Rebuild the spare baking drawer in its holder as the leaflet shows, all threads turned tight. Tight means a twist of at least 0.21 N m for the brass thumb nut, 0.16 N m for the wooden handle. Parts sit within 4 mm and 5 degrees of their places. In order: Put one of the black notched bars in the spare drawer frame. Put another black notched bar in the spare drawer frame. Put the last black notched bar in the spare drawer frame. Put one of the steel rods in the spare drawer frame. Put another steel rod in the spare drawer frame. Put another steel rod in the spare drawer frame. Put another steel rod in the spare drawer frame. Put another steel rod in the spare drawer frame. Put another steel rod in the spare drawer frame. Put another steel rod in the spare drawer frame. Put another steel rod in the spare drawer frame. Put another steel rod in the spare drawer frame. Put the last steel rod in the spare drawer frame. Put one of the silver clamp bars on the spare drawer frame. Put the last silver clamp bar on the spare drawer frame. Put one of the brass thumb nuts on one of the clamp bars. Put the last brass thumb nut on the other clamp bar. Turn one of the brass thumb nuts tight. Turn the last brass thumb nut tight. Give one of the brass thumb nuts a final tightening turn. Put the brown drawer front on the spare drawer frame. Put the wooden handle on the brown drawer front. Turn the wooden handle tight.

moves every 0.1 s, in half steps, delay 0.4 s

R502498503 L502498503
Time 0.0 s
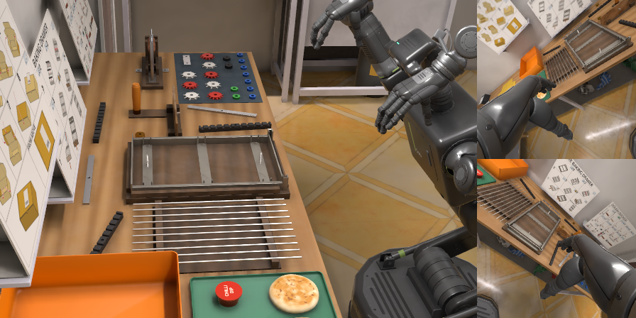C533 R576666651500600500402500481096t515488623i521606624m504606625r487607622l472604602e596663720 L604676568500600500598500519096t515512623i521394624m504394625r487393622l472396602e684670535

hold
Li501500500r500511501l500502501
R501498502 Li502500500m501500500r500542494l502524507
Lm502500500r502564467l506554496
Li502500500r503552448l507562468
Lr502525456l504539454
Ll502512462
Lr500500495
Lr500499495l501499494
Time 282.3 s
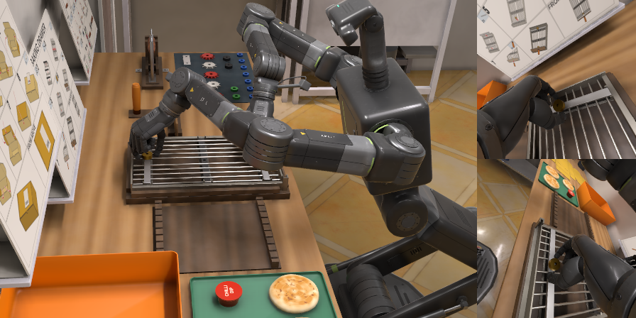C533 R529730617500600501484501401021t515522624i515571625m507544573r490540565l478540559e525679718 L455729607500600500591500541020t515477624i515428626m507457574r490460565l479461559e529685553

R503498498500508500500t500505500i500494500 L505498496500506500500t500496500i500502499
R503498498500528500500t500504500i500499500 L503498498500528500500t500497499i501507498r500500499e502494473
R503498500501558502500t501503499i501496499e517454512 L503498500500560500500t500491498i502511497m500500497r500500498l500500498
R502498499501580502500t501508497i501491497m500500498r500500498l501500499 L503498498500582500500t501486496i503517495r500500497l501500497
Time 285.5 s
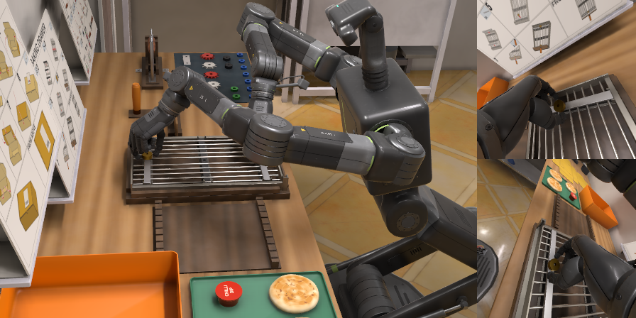C533 R529730616500600501489501401020t514522624i515572625m506543573r491539563l478541557e525679718 L454729607500600500589500545020t515478624i515428625m506457574r490460565l479461559e529683555

R505498496501512502500t500503500i499500500 L505498496499514498500t500496500i500504500
R502498499500540500500t500499500i500499500e513466513 L502498499500540500500t500499500i500504500
R500498500500570500500t501504499i501494499l500500499 L502498499500568500500t500498499i500502499
R503498498501586502500t501510498i502487497m500500497r499500497l500500497 L503496498500584500500t500493498i501507498m500500498r500500499l500500499
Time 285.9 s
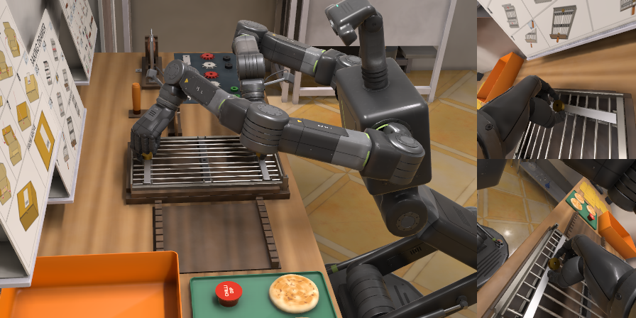C533 R529730617500600500519500402015t515526624i515568626m506543574r491540566l479539560e521691717 L454729607499600500572500570014t515473624i515432625m506457574r490460566l479461559e527683566

R503498498500588500500t501514497i502484496l501500497e509440483 L503498498502590499500t500487496i502512496m500500497r500500497l501500497e511514423
R502498499500588500500m500500497 L503498498503588500500t500486496i502513496
R502498499500590500500t502513497m500500497r500500497l501501497e497438441 L502498499503590500500m500500497r500500497
R502498499500592500500m500500497 L502498499500594500500i501512497m500500497r500500497l501499497
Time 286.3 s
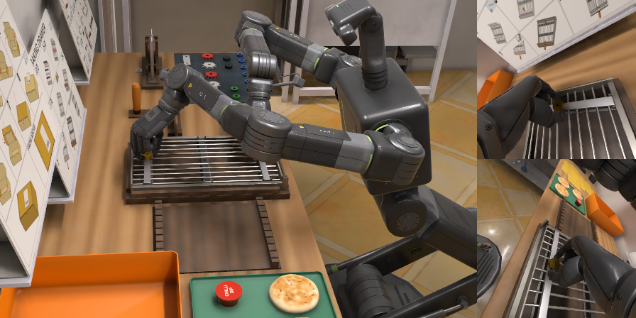C533 R529730617500600500484500401012t515528624i515566626m506543574r491540566l479539559e523685718 L454729607500600499591500541013t516473624i515433625m506457574r490460566l479461559e528683558

R502498499500594500500m500500497r500500497 L502498499500596500500m500500497
R502498499501594502500m500500497r500501497l500500498e497444398 L502496499503594500500t499488497m500500497r500500497
R502498499501594502500 L502496499503592500500m500500497r500499497l500500498
R503498500500594500500t503514496m500500497r500501497l500500498 L503498500501590502500
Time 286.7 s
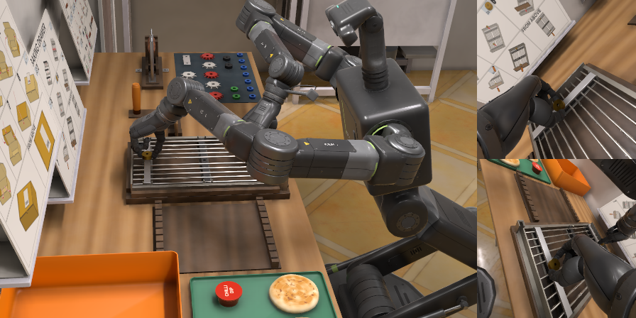C533 R529730617500600500429501430011t514528624i516564625m506544570r490540562l479539556e524672711 L455730607500600499598500478010t516471624i516435625m506457571r490460562l479461556e531687544

R503498500500592500500 L500498500500590500500m500500497r500499497l500500498
R503498500500576500500t502508498i501493498m500500499r500500499e509482427 L501498502500578500500t499494498i501507498m500500499r500500499l500500499
R502498499502544499500t500501500i500499500m500500501r500500501l500500501 L503498500500544500500t500499500i500501500m500500501r500501501l500500501
R502498499502518499500t500499500i500501500m500500502 L503498500500518500500t500501500i500499500
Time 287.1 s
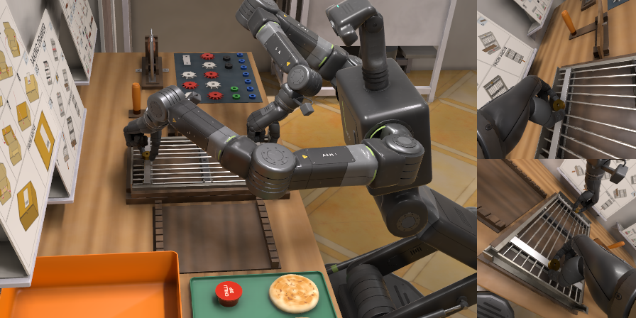C533 R529730616500600500401500490011t514528624i516564625m506544566r490541559l479540553e524661692 L455729607500600500563500422010t516470624i515434625m506457567r490459559l479460553e530695542

Rt500498500i500501500 Lt500501500i500498500
Rt501498500i500502500 Lt499502500i500498500
Rt501498500i500502500 L504498502t499503500i500498500
Rt501496500i500505500m500500502r500500502l500500502 Li500498500
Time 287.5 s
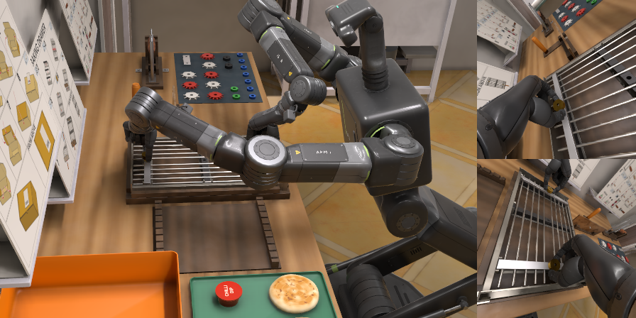C533 R529730616500600500406500534012t514527624i515565626m507544565r490541558l479540553e526657677 L454729607500600500524500403011t517471624i515433625m507457566r491460558l479460553e527697553

Rt501497500m500501503r500499504l500499504 Lt499503500m500500502r500500502l500500502
Rm500501504r500499504 Lt499503500i500499500m500500505
R503498500500486500500m500500505r500500504l501500504 L503496500500484500500i500499500m500500506r499499504
R503498500500454500500m500500502r500501503l501500502 L503496500500452500500r500500504l500500502e512496447
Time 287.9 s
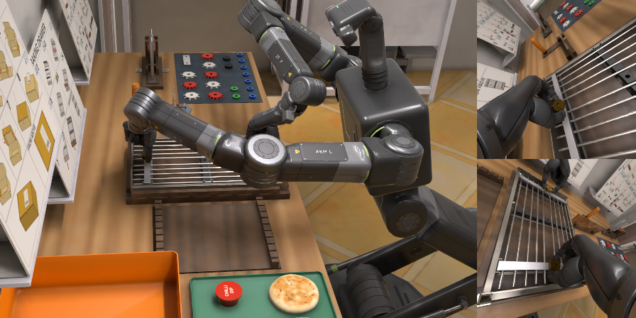C533 R529730616500600500406500534016t514525624i516567626m507544567r490541559l478540554e526657677 L454730607500600500522500403015t516474624i515431625m507457567r490460559l479460553e527697554

R503498500500426500500m500500502r500500502l501500502 L502498499500426500500r500500504
R502498503499410498500m500500502r500500502l500500501 L503498500500412500500m500500502r500500502l500500502
R502498503499406498500e493542605 L502498503500408500500r500500502
R501498502497406500500 L502498503501404502500l500500502
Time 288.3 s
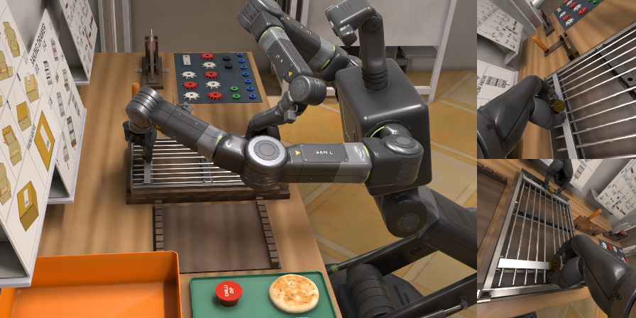C533 R529730616500600501404500527020t515522624i516571626m507544572r490540564l479539558e526657677 L454729607500600500530500405019t516477624i515429625m507457572r490460562l478460555e527697553

R501498502498406501500 L502496503501404502500
R501498502500406500500e508558595 L503496500503406500500e496458528
R501498502499408498500 L501496502502406499500l501501501
R502498499497408500500 L503496500500406500500
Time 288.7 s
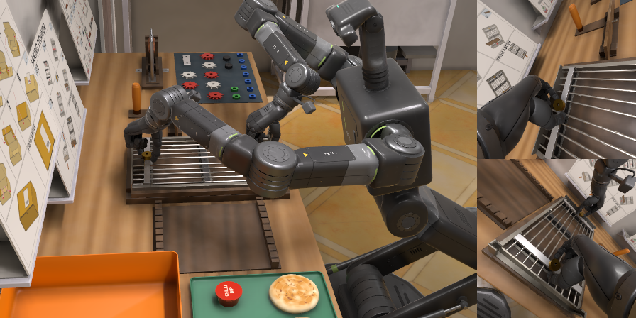C533 R529730616501600501407501464020t515522624i516571626m507544574r490540566l479539560e524663694 L454730607500600499580499441019t515477624i515429625m507457574r490460565l478460558e531693541

R502498499497410500500 L501498502500410500500t500501500
R502498499499414498500 L501498502500412500500e488486583
R502498499499412498500e482572499 L502498499500410500500
R500498500498424501500t500504500i499495500 L504496499500426500500t500496500i500504500
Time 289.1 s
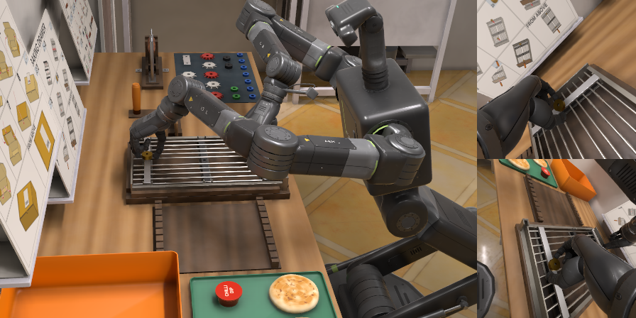C533 R529730617500600501449501414020t515522624i516571626m507544574r490540566l479539560e524674713 L455729607500600500600500505019t515477624i515429625m507457574r490460566l479461559e531685545

Rt500505500i499494500 L504498499499462498500
R503498498500492500500i500494500 L504498499499492498500i500504500
R505498496502506499500t500504500i500498499 L504498499500504500500t499497500i500505500
R503498498500520500500t500504500e506484505 L504498499500520500500t499497500
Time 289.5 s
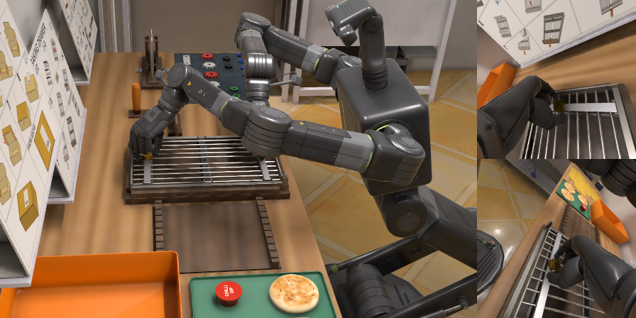C533 R529730617500600500509500400020t515522624i516571626m507544574r490541566l479539560e523686718 L454729607499600500578501562020t515478624i515429625m507457574r490460566l479461559e528682561

R502498499500548500500t501504499i501493498 L502498499500550500500t499500500i500502500
R502498499501574502500t502509498i502488498m500500497r500500497l500500498e517444509 L502498499502574499500t500497499i501505498m500499500
R503498498501586502500t502513496i502484496l501500497 L503498498502586499500t501491498i502511497m500500497r500500497l500499498
R503498498500588500500m500500497e510432477 L503498498500588500500t501486496i502513496l501500497e512516425
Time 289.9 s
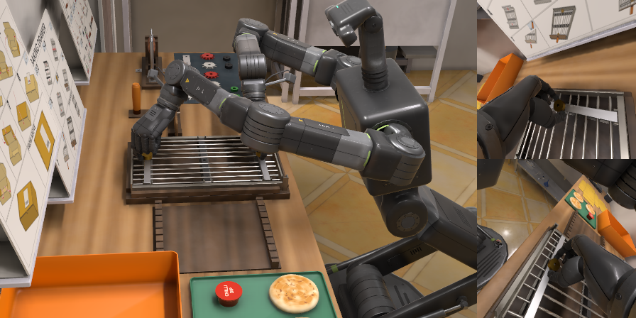C533 R529730616500600500516500401014t515526624i515567626m507544574r490541566l479539560e522690717 L454729607499600500573501568013t515474624i515433626m507457574r490460566l479461559e528682566

R503498500500590500500t502514496i502485496m500500497r500500497l501501497 L503498500500590500500m500500497r500500497
R503498500500592500500i502486496m500500497 L503498500500592500500i502513497m500500497r500500497l501500497
R502498499500596500500m500500497r500500497l500500498e493440417 L503498500503594500500m500500497r500500497
R502498499501594502500m500500497r500500497l500500498 L502496499503594500500t500489497m500500497l500500498
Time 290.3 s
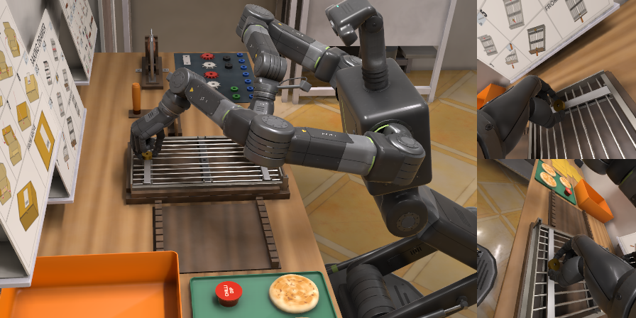C533 R529730616500600500465500406011t514528624i515564625m507544571r490540563l479539557e524680718 L454729607500600500598500522011t516472624i515435625m507457573r490460565l479461558e529683553

R503496500501594502500 L502496499500594500500i502513496m500500497r500500497l500500498
R503498500503592500500t504514496m500500497r500501497l500501498e503456396 L503498500500592500500e488532524
R503498500502592499500 L503498500500592500500m500500497r500499497l500499498
R503496500502590499500t504513497i502488497l500500498 L502496499500590500500i502511497
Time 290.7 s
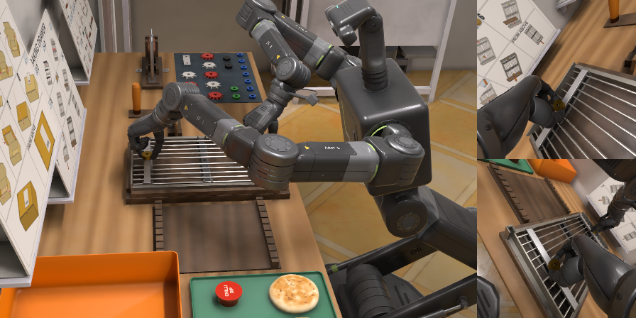C533 R529730616501600499415500448011t514528624i515564625m507544568r490540561l479540555e524668706 L454730607500600500591500457010t516471624i515435625m507457569r491460561l479461555e531689541

R504498499501568502500t501506499i501495499r500499500l501500500 L503498500501568502500t500495499i501505499m500500499r499500500
R503498498501534502500t499500500i500501500m500500501r500499501l500500501 L506498501501534502500t499500500i499500500m500500502r500501501l500501501
R503498498502488499500t500499500 L504498499498488501500t500501500i500499500
R503498500500446497500t501498500i500501500e494510551 L503498500497446500500t500502500i500499500
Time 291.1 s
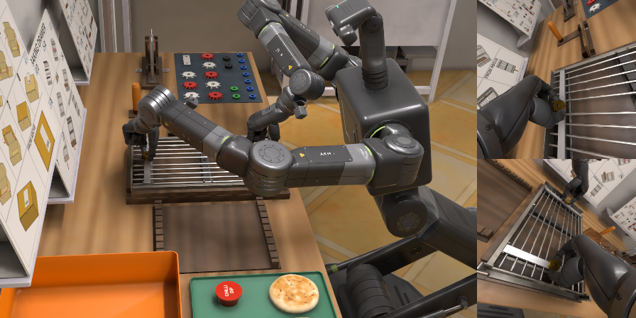C533 R529730617500600499401500511011t514528624i515564625m507544565r491541557l479541553e525658686 L454729607501600500545500411010t516471624i515436625m507456566r491460558l479460553e529695545

R503498500502420499500t501498500i500501500m500500501 L502498499498420501500t500502500i500498500
R503498500500412500500t500496500i500503500 L503496500501412502500t500504500i500498500e518472445
R504498502500412500500t500495500i500506499m500499503r500500502l501499502 L503498500501410502500t500503500i500498500
R502498503500408500500t500497500i500505499m499499505l501498503e498548605 L501498502500408500500t500501500i500499499
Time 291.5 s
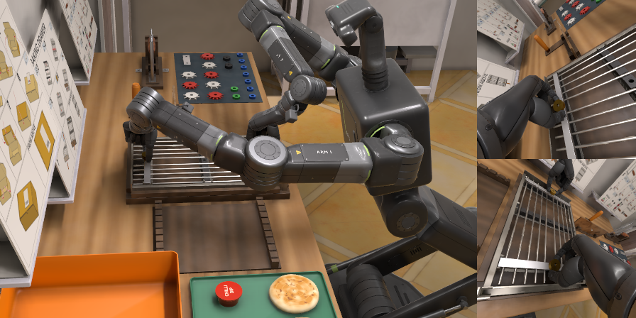C533 R529730616500600500403500523014t514526624i515566626m507544566r491540558l478540553e526657678 L454730607500600500534500406013t516473624i515433626m507457567r491461559l479461553e527697552

R501498502499406498500t501499500i500503500m499500506r499501504l501498503 L502498503500406500500i500498500m500500502r500500502l500500502
R501498502499406498500m499500505r499500504l500499503 L502496503500406500500t500501500m500500504
R501498502497408500500i500499500m500500502r500500504e510558578 L501496502501406502500m499500505r499499504l500499504e491464553
R501498502497410500500i500499500m500500502r500499503 L503496500501408502500m499500505r499499504l500500503
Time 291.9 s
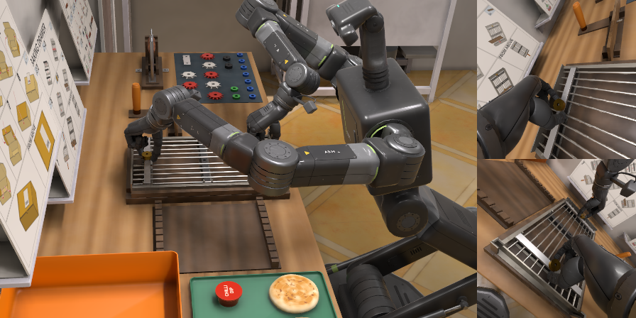C533 R529730616500600501408500461020t514522624i515570625m507543568r491540559l479540554e524662695 L455730607500600499583500444018t516476624i515431626m507456567r491461559l479461553e531692540

R500498500499412498500r500500502l500500501 L503496500500410500500m500500502l500500504
R500498497499414498500l500500501e487566515 L502498499500412500500m500500502r500500502l500500502
R500498497500414500500e476576496 L502500499500414500500r500500502
R502498499500432500500t500504500i500495500r500500501l500501501 L503498500500432500500t500497501i500506500l501500501
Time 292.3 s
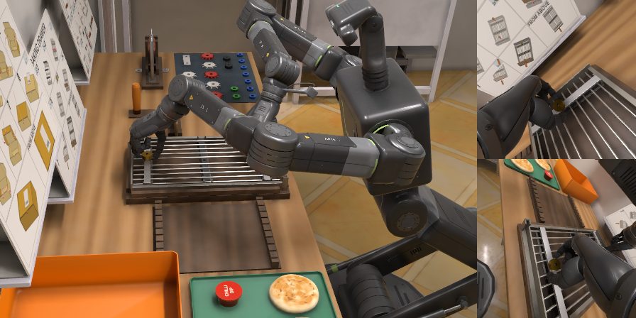C533 R529730617500600501452500412021t515522624i515572625m506543573r490540564l479538558e525673714 L454730607500600500600500508019t516477624i515429626m506457571r490460562l478461556e531684546

hold
R504498499500494500500t500504500i500495500 L506498498500494497500t500496501i500506500
R503498498500504500500t500504500i500495500 L505498496500504497500t499495500i500506500
R502498499500522500500i500495500e509480508 L503498498500522500500t499494500i499501500
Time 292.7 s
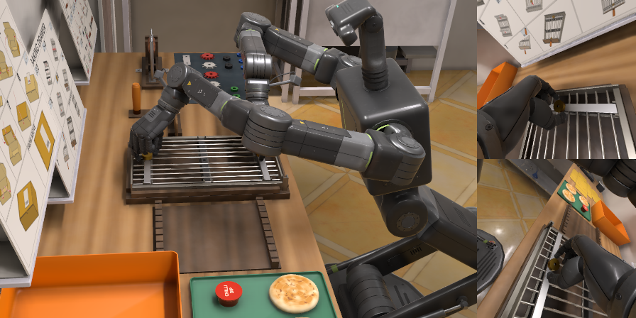C533 R529730616500600501511501401021t515522624i515572625m506543574r490540565l478538559e523686718 L454729607499600500577501563019t516477624i515429626m506457574r490460565l478461559e528681561

R500498500500554500500t500499500i500494500 L503500500500554500500t499496499i500505499
R502498499501578502500t500503499i500495498 L504498499500578500500t500491498i501510497m500500498r500500498l500500498e508500423
R502500499501586502500t501508498i501489497m500500498r500500497l501500498 L503500498500586500500t501487496i503517495m500500497r500500497l500500497
R502500499500588500500t501515496i502485495m500500497e509436475 L502498499500588500500t500486496i503517495m500500497l501500497e512512427
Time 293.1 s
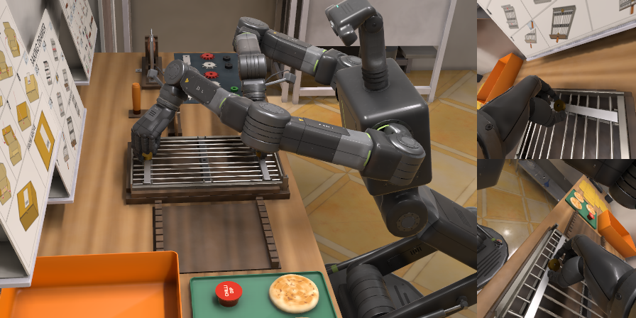C533 R529730616500600500517500401014t515526624i515566626m506543574r490540566l478539559e522689717 L454729607500600500573500568013t516473625i515434626m506457574r490460566l479461560e528682566

R503498500498590501500r500500497l501501497e507428454 L502498499502590499500t500485496i503518495m500500497r500500497l501499497
R503498500500592500500m500500497r500500497 L503498500502592499500m500500497r500500497
R502498499500596500500i502486496m500500497r500500497l501500498 L503498498503596500500i502517495m500500497l500500498
R502498499500594500500m500500497r500500497l500500498e498442403 L503498498501594502500m500500497r500500497l500500498
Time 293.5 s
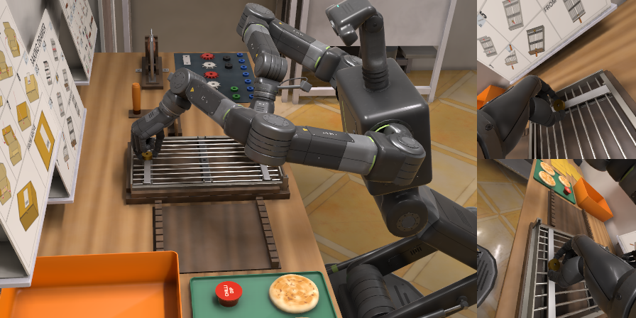C533 R529730616500600501463501407012t515527624i515565625m506543573r490540565l479539558e525679717 L455730607500600499598500520011t516471625i515435626m506457572r490460564l479461558e529682553

R502496499501592502500m500500497r500500497l500500498 L502498499501592502500
R503496500501592502500 L502498499500592500500m500500497r500499497l500499498
R503498500500592500500t502514497m500500497r500501497l500501498 L502498499502594499500
R502498499500590500500t502512497i502488496r500500498l500500498e511476410 L502498499502590499500t500487497i502515496m500500498l500500498
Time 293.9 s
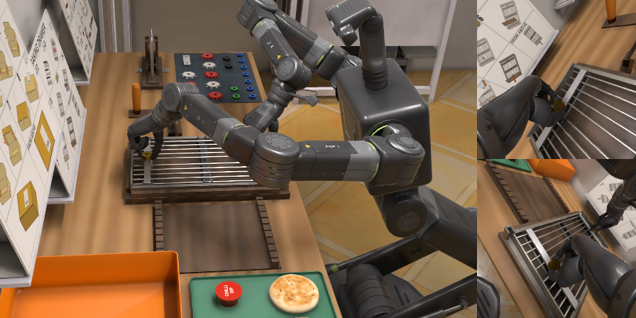C533 R529730617501600500414500450011t515528624i515564625m506543569r490540561l479540556e525666705 L455730607500600500589500455011t515471625i515435626m506457568r490460561l479460555e531687541

R502498499500564500500t501505499i501495499m500500499r500500499l500500499 L503498500500564500500t500495499i501506499m500500501r500501500l501500500
R503498500500530500500t500499500i500501500m500500502r500499502l500500501 L503498500500530500500t499500500i500499500r500501501l500501501
R503498500502482499500i500501500r500500502l500500502 L503498500500484500500t500501500i500499500
R502498499502442499500t501498500i500501500 L503498500500442500500t500502500i500499500l500500501e515492441
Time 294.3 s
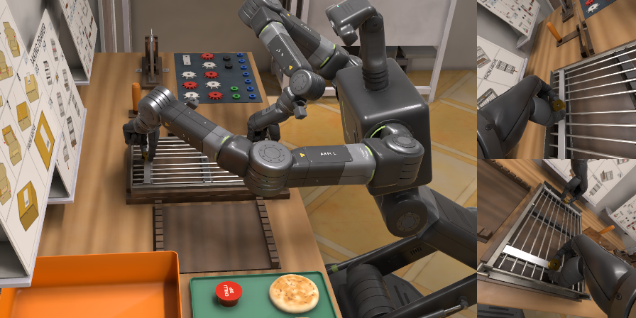C533 R529730617500600499401500513012t515527624i515564625m506544566r490540558l479541553e526657685 L454730607500600500544500410011t516471625i515435626m507456565r490459558l478459553e529695545

R502498499500420500500t501498500i500502500 L503498500500418500500t500502500i500498500
R503498500500412500500t500496500i500504500 L503496500500412500500t500504500i500496500m500500501r500500501
R504498502499410498500t500497500i500504500m500500502r500500501l500500501e493540602 L502496503501412502500t499505500i500495499m500501503r500500503l501501502
R502498503497410500500t500499500r500500502l500500502 L502496503501410502500i500497499m500500505r500500504l501502503
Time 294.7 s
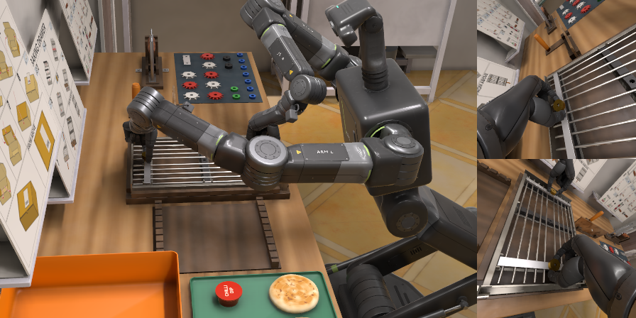C533 R529730616500600500402500522014t514526624i516566626m506543567r490540560l478540554e527655678 L454730607500600500535500406013t516473625i515433626m507456566r490460558l478460553e527696552

R502498503498410501500i499502500m500500505l500500503 L502498503503410500500i500499499m500500505
R501498502500408500500t501500500m500500505r500500502l500500502e506558589 L502498503502406499500t500500499m500499504r500500502l500500502e499460534
R500498500499408498500m500500502r500500502l500500502 L501498502500408500500i500501500m500500502r500500502l500500502
R500498500499410498500t500499500m500500502r500500502 L502496499500408500500m500500502r500500502
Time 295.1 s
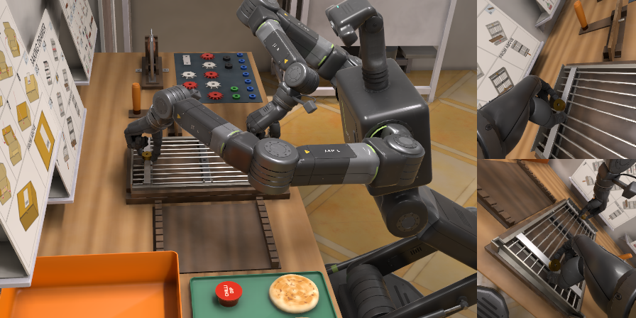C533 R529730616501600501408501460019t515523624i516570626m506543568r490540560l478540555e525661696 L454729607500600499583500445019t515477625i515428626m507457568r490460560l479461555e531691540

R502498499497414500500r500500502 L503498500500412500500r500500502l500500502e488480575
R502498499499412498500r500500502l501500501e484576515 L503498500500412500500
R502498499499412498500r500500502l501499502e471602495 L503496500500410500500r500499501
R502498499499430498500t500504500i500494500 L503498500499430498500t500496500i500505500r500499501
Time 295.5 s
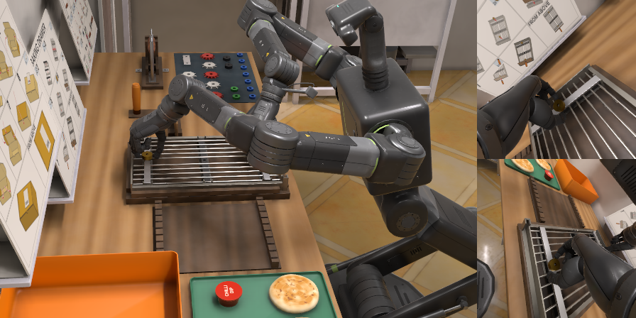C533 R529730617500600501452501412020t515523624i515572626m506543573r490540563l478540557e526672714 L455730607500600500600500507020t515478624i515428625m507457573r490460564l479462558e531683546

R502498499
R503498498500494503500i500494500 Li500505500
Rt500504501i500494500 L505496496500502500500t500497500i500505500
R503498498500502500500t500503500i501493499 Li500505500
